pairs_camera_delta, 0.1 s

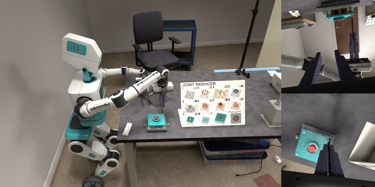R 147 80 1349, 6 82 57, 98 -16 12, 3. L 31 -14 1457, 3 58 -82, 100 -6 -1, 36. Base. Camera 990, -6 -82 -57

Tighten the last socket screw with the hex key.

R: position x=+0 y=+1 z=+1 rotation rx=+1.7 ry=+23.7 rz=+16.7 grip=-3 | L: position x=+0 y=+0 z=+0 | base forward=+0 left=+0 turn_left=+0.0
